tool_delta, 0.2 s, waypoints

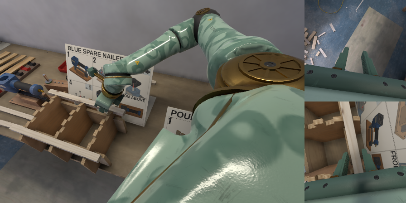R -188 458 341, -44 89 14, 31 0 95, 33. L -480 545 -239, -58 82 0, 0 0 100, 33. Base. Head -54 52. Camera 608, 0 78 62, 100 0 0

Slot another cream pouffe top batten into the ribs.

R505499488 L500500500 B500500500
